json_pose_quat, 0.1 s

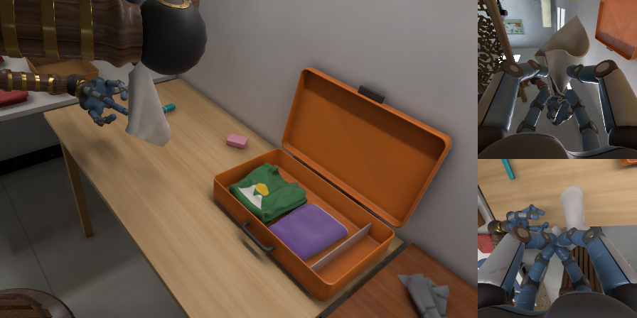R 654 53 428, 2 21 -98, -78 -61 -14, 6, tips 0 -14 174, 14 0 174, -4 11 174, -13 -3 174. L 621 175 222, 15 -98 13, 71 2 -71, 50, tips 0 35 179, 35 0 179, 0 -34 179, -35 0 179. Base. Camera 248 -861 850, 52 59 -61, 79 -61 8
{"right": {"position": [0.654, 0.053, 0.428], "rotation": [0.099, -0.895, 0.433, 0.039], "gripper": 0.006, "thumb": [0.000, -0.014, 0.174], "index": [0.014, 0.000, 0.174], "middle": [-0.004, 0.011, 0.174], "ring": [-0.013, -0.003, 0.174]}, "left": {"position": [0.621, 0.175, 0.222], "rotation": [0.338, 0.201, 0.628, -0.672], "gripper": 0.050, "thumb": [0.000, 0.035, 0.179], "index": [0.035, 0.000, 0.179], "middle": [0.000, -0.034, 0.179], "ring": [-0.035, 0.000, 0.179]}, "base": [0.000, 0.000, 0.000]}

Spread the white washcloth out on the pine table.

{"right": {"position": [0.657, 0.054, 0.428], "rotation": [0.096, -0.917, 0.386, 0.044], "gripper": 0.000, "thumb": [0.000, -0.002, 0.166], "index": [-0.007, 0.000, 0.159], "middle": [0.000, -0.010, 0.159], "ring": [0.007, 0.000, 0.159]}, "left": {"position": [0.628, 0.165, 0.219], "rotation": [0.334, 0.210, 0.616, -0.682], "middle": [0.000, -0.035, 0.179]}}
